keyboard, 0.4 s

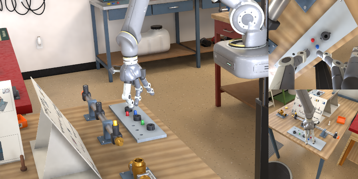R -49 660 1789, 0 100 -1, 47 0 88, 20, tips 0 -22 176, 30 125 157, 0 20 178, -30 118 162. Base. Camera 735, -2 32 95, 100 7 0

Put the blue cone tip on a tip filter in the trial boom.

> d3 f13 w16 q2 x1 ring 0 -1 1
